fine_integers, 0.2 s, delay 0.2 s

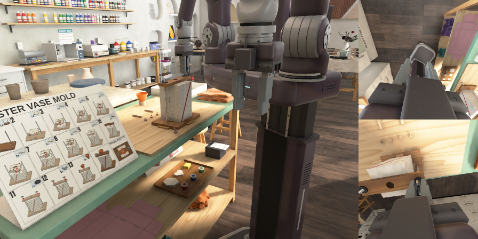R 69 -448 1109, 0 -1 -100, -87 -50 0, 16. L 339 289 1156, -1 -1 -100, 35 -94 0, 42. Base. Camera 700 655 1307, -45 -83 -34, -88 48 -3
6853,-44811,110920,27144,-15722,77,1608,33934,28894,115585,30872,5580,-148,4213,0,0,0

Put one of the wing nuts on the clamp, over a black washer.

6862,-44757,110254,27139,-15720,81,941,33924,28931,115579,30875,5580,-160,4213,13,4,-2
